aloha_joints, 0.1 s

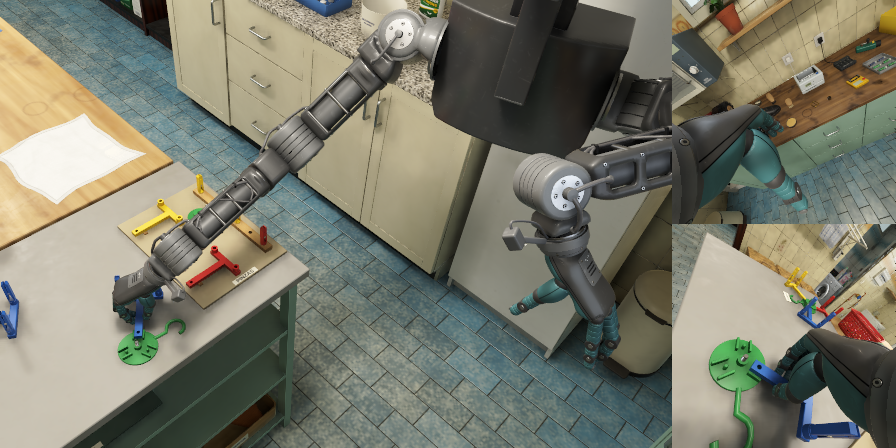R joints 33 30 -11 49 -1 -59 54, 617 -573 27, -4 -4 -100, 57 -82 1, 11, tips 16 32 125, 24 57 126, 7 58 125, -10 43 56. L joints 128 24 -122 85 97 -98 127, 590 191 466, 5 -9 -99, -24 -97 7, 96, tips 15 12 123, 21 -106 124, 4 -106 125, -13 -107 122. Torso joints 510. Base. Camera 1172 71 1149, -65 -25 -72, -43 90 8
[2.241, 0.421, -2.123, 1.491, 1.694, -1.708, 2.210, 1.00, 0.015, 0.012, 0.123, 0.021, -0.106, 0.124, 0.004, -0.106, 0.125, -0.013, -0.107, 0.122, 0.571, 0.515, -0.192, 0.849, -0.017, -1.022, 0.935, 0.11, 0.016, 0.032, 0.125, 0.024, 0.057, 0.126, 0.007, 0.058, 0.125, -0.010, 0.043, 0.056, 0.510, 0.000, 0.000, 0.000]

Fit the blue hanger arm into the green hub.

[2.241, 0.421, -2.123, 1.492, 1.694, -1.708, 2.210, 1.00, 0.015, 0.012, 0.123, 0.021, -0.106, 0.124, 0.004, -0.106, 0.125, -0.013, -0.107, 0.122, 0.577, 0.513, -0.182, 0.837, -0.012, -1.024, 0.947, 0.00, 0.020, 0.051, 0.119, 0.022, 0.047, 0.122, 0.006, 0.050, 0.121, -0.010, 0.043, 0.056, 0.510, 0.000, 0.000, 0.000]
